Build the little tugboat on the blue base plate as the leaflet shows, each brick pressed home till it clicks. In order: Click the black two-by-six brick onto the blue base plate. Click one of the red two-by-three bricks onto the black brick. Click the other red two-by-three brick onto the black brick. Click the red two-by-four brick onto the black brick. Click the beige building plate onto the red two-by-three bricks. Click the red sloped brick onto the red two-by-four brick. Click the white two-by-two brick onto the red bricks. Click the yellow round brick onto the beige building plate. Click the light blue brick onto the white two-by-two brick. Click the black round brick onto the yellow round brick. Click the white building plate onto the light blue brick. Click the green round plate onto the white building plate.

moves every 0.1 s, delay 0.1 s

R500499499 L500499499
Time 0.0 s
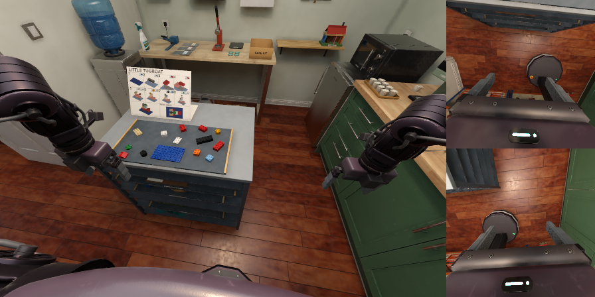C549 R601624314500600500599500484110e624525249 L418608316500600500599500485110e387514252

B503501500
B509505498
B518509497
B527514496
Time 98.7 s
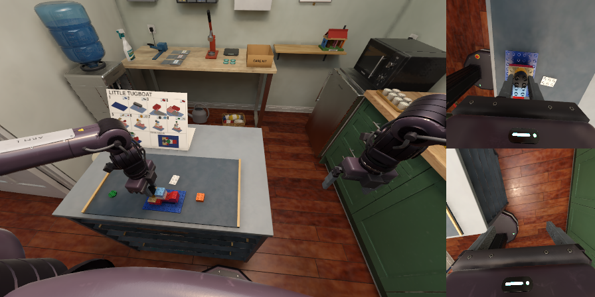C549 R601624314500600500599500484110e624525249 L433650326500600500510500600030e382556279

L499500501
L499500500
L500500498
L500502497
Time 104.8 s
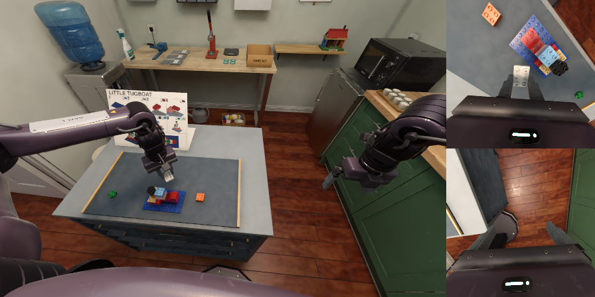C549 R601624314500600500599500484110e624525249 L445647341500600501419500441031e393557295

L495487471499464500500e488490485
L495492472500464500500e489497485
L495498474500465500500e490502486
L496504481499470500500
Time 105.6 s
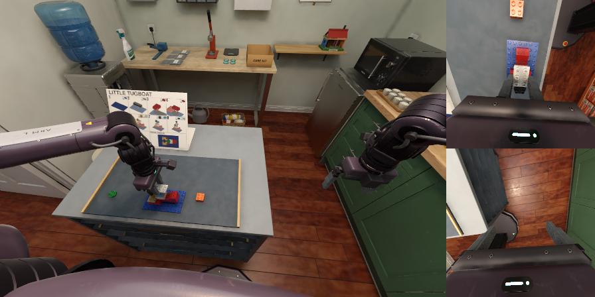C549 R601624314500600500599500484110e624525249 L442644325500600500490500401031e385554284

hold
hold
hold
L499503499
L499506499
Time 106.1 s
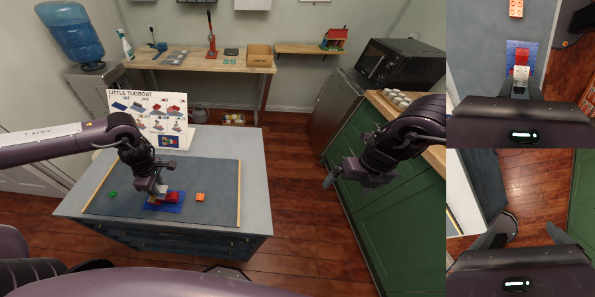C549 R601624314500600500599500484110e624525249 L442645325500600500490500400031e384554284

L499506499
L499505499
L498504499
L498503499
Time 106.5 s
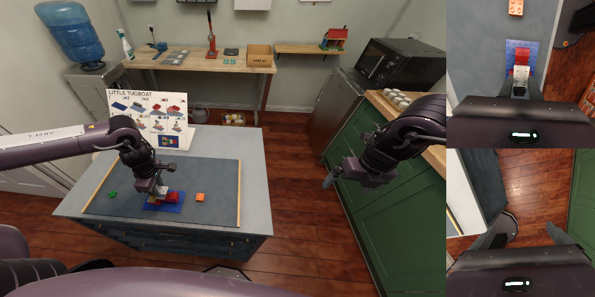C549 R601624314500600500599500484110e624525249 L441647325500600500490500400031e385555285

L498501498
hold
L500500500
L500500501
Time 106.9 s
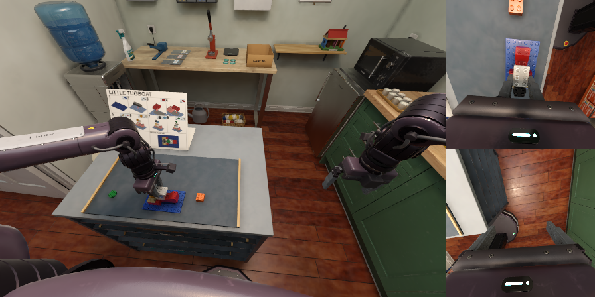C549 R601624314500600500599500484110e624525249 L441648325500600500490500400031e384555284

L500500499
L500500497
L500500498
L500501500
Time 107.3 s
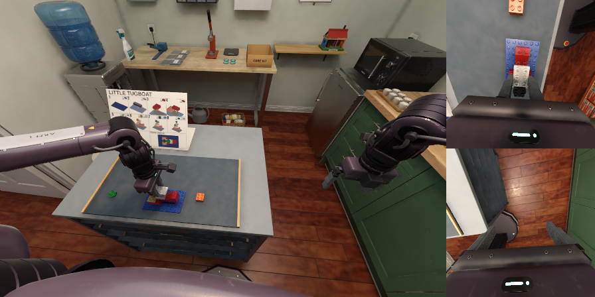C549 R601624314500600500599500484110e624525249 L441648325500600500490500400031e384555284

L500503500
L500505499
L500507499
L500509499
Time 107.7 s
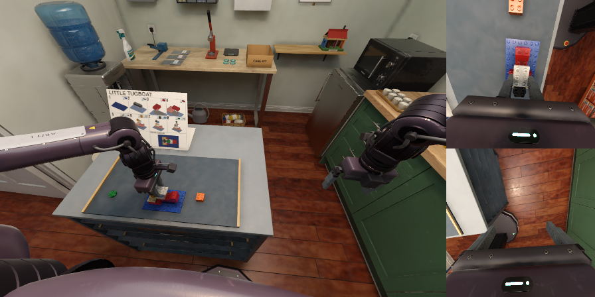C549 R601624314500600500599500484110e624525250 L441648325500600500490500400031e384555285

L500508499
hold
L500505499
L500501499
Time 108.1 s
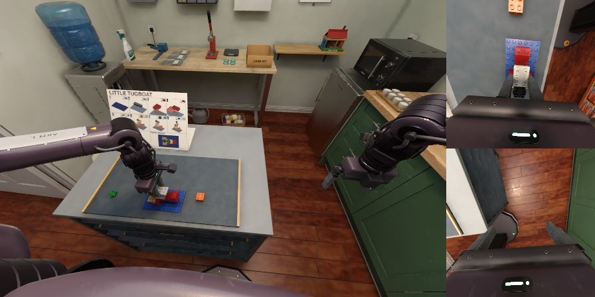C548 R601624315500600500599500484110e624525250 L441649326500600500490500400031e385556286

L500500499
hold
hold
L500500499500500500512
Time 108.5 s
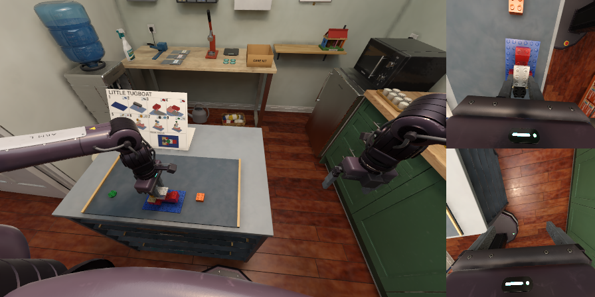C549 R601624314500600500599500484110e624525249 L441649325500600500490500400031e385555285

hold
hold
hold
hold
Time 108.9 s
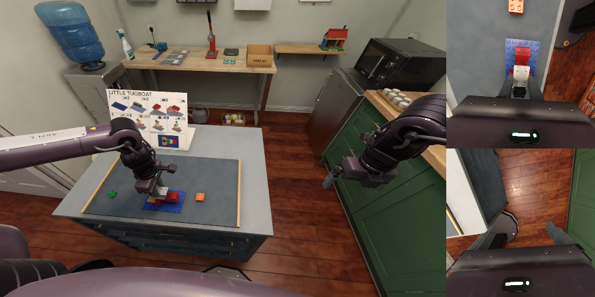C549 R601624314500600500599500484110e624525249 L441649325500600500490500400035e385555285

hold
L500495499
L499486499
L489482500500501500503
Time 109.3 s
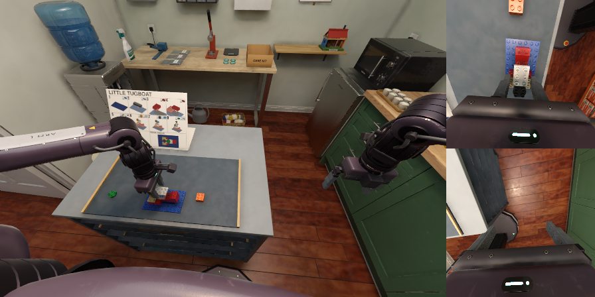C549 R601624314500600500599500484110e624525249 L441648325500600500490500400043e385555284

L472485502500503500500
L457493504500505500500
L447501505500508500500
L443508506500509500500
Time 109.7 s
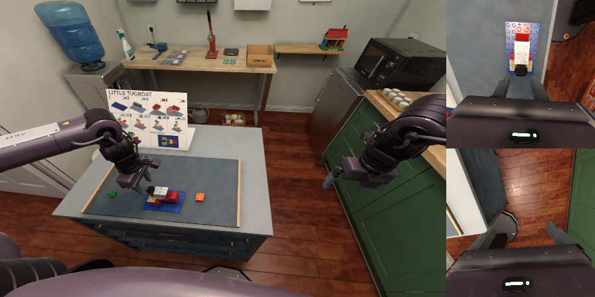C549 R601624314500600500599500484110e624525249 L427643326500600500484500401046e380555276

L443513505500508500500
L445517505501508500500
L447520505501509500500
L451523505500509501500
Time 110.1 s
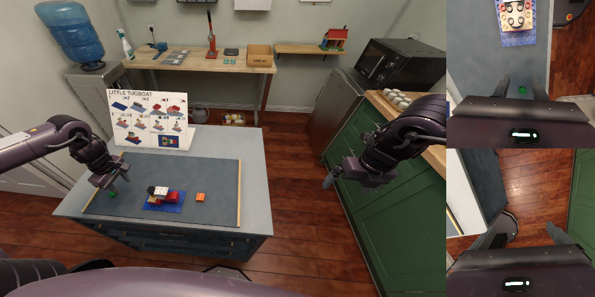C549 R601624314500600500599500484110e624525249 L402649329501600500471500404046e376558265

L457526504500509501500
L468526503501508500500
L479522502501507500500
L489515501501505501500
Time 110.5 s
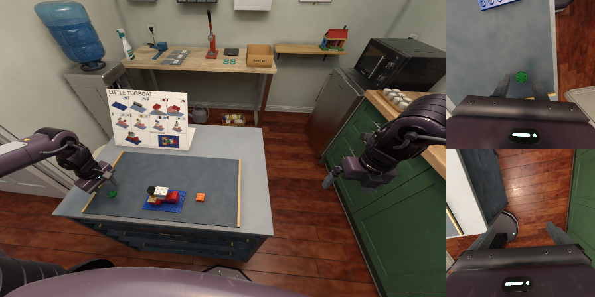C549 R601624314500600500599500484110e624525249 L384661331501600499459500409046e376559265

L496508499
L499502499
hold
L501499499
hold
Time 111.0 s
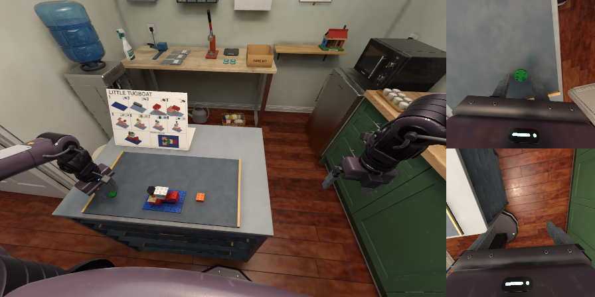C549 R601624314500600500599500484110e624525249 L382664331500600500457500410046e377560266

hold
L501506498
L501513498
L500512499
L500507499500500500460
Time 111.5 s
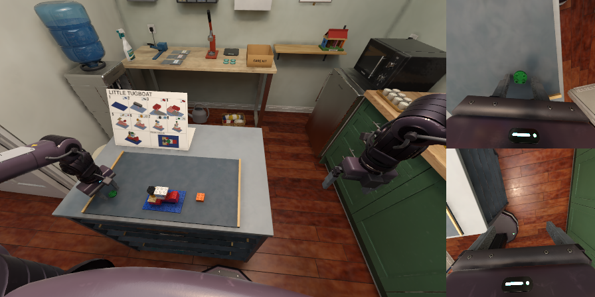C549 R601624314500600500599500484110e624525249 L382667331500600500457500410046e377560267

L501503499500500500460
L501500499500500500460
L501499499500500500460
L501498498500500500469
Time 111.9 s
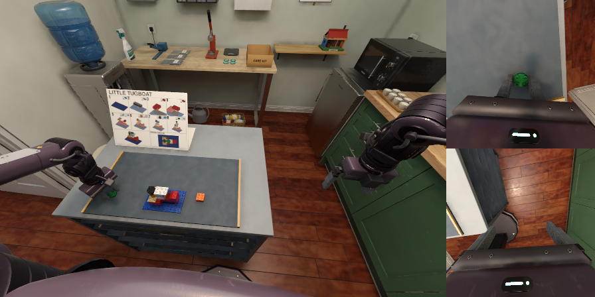C549 R601624314500600500599500484110e624525249 L382670331500600500457500410031e377560268

hold
L500497499500499500500
L501490499500498500500
L503481499500496500500
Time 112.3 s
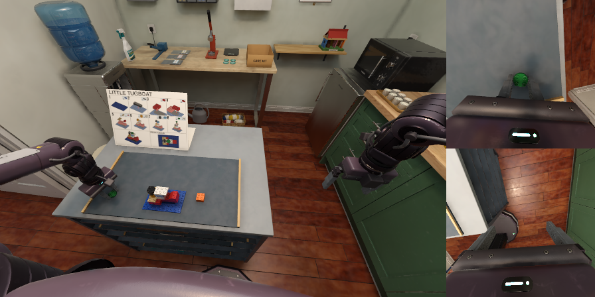C549 R601624314500600500599500484110e624525249 L382669331500600500457500410031e377560268

L511471498500494500500
L521464497500493500500
L535463495500493500500
L546466494500493500500
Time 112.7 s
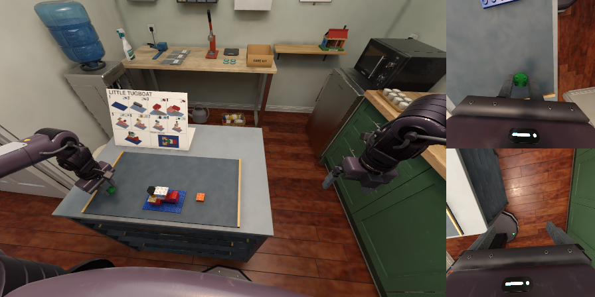C549 R601624314500600500599500484110e624525249 L387658331500600500465500406031e376559264

L553472493500493500500
L556478493499493500500
L557484493499493500500
L558488493500493499500
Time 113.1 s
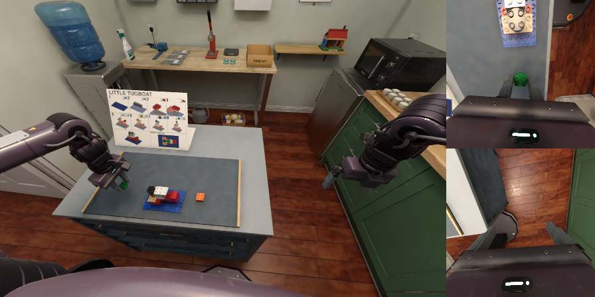C549 R601624314500600500599500484110e624525249 L406646329500600501474500403031e376558266

Re499499502 L554493492500493499500e512495530
L548498493500493500500e513494531
L538502495500494500500
L528505495500495499500
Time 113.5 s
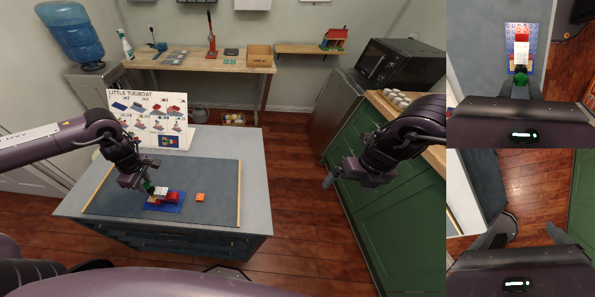C549 R601624314500600500599500484110e624525249 L433642326499600500486500401031e381556278

L515504497500497499500
L505502499
hold
hold
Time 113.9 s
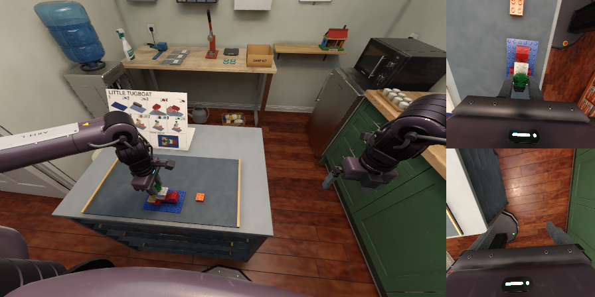C549 R601624314500600500599500484110e624525249 L441644325500600500490500400031e384556283

hold
hold
L500503499
L500507499
L501506499
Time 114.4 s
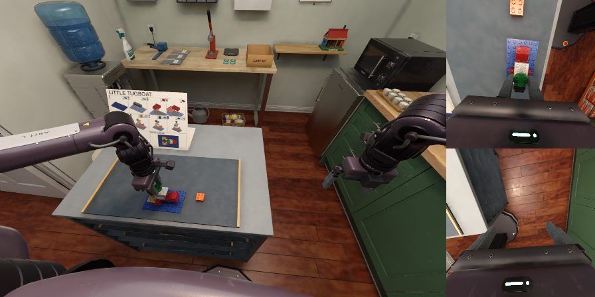C549 R601624314500600500599500484110e624525249 L441645325500600500490500400031e384557283

L501503499
L499501499
L497500499
L498499498
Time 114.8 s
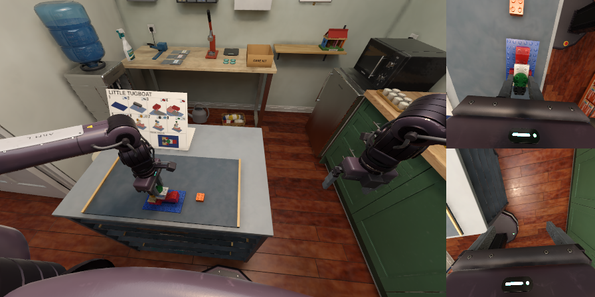C549 R601624314500600500599500484110e624525249 L441647325500600500490500400031e384557284

L500499497
L502500498
L502500501
L499499501
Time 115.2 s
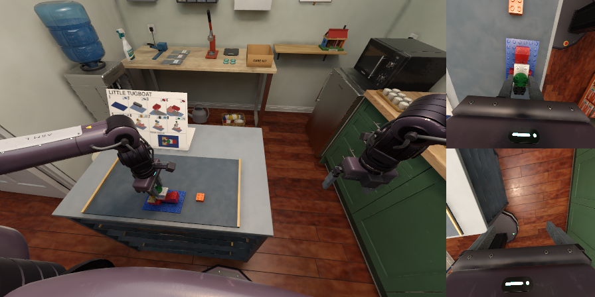C549 R601624314500600500599500484110e624525249 L441647324500600500490500400031e384557283

L497500499
L499502498
L501504498
L501507498
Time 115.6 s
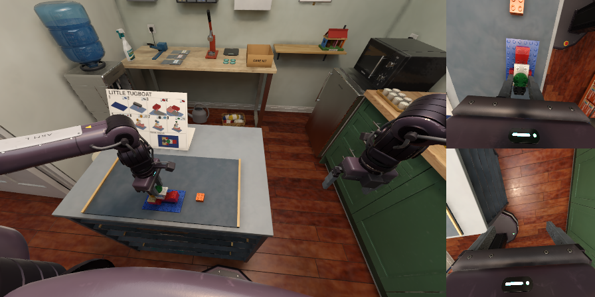C549 R601624314500600500599500484110e624525249 L440647325500600500490500400031e384557283

L500509498
L500507498
hold
L500504498
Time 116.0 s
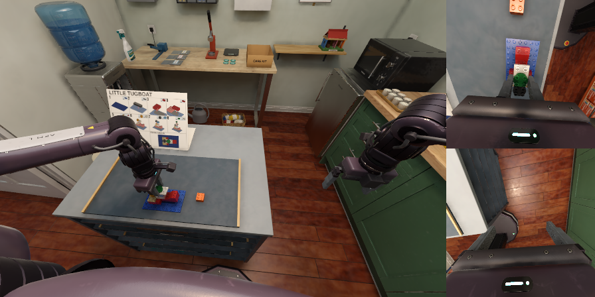C549 R601624314500600500599500484110e623525250 L440648326500600500490500400031e384558284

L500500498
L500499498
hold
hold
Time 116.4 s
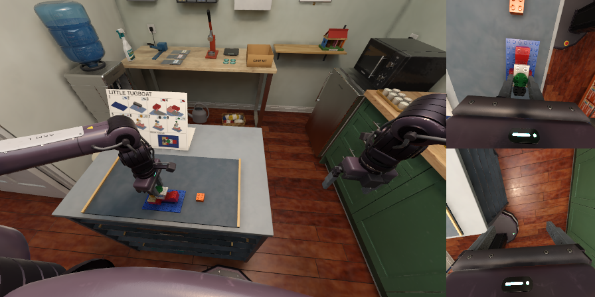C549 R601624314500600500599500484110e624525249 L441647325500600500490500400031e384558283

hold
hold
L500499499
L500499499500501500512
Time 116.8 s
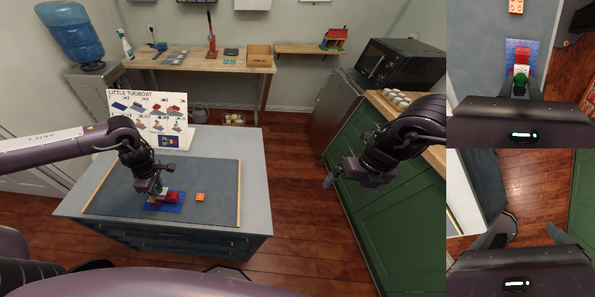C549 R601624314500600500599500484110e624525249 L441647325500600500490500400031e384558283

hold
L500499499500500500500
hold
hold
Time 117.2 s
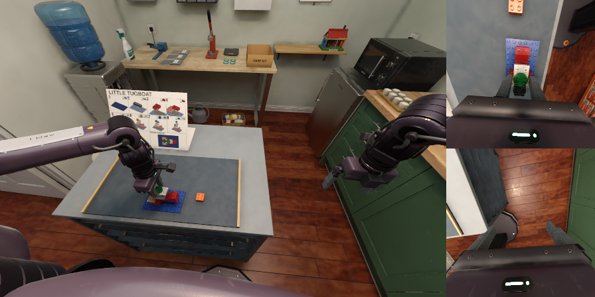C549 R601624314500600500599500484110e624525249 L441647325500600500490500401042e384558283

hold
L500498499
L500491499
L499482499
L497472500e499487497
